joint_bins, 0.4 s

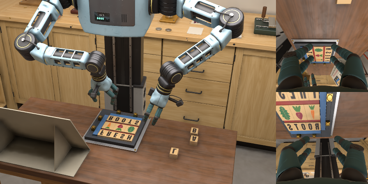R joints 53 22 -86 107 -105 90 0, 265 -3 140, -35 4 -94, -11 -99 0, 62, tips 18 -39 131, 19 39 131, -19 39 131, -19 -39 131. L joints 76 72 -111 120 -98 50 41, 350 215 129, -2 -32 -95, 100 -9 1, 45, tips 19 31 131, 19 -31 131, -19 -31 131, -19 31 131. Torso joints 910. Base. Camera 1584 391 991, -84 -16 -51, -19 98 0

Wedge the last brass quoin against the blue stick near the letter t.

135 165 139 137 143 132 98 141 128 128 128 128 128 128 128 128 128 128 128 128 128 128 128 128 128 128 128 104 128 128 128 128 128 128 128 128 128 128 128 128 128 128 128 128
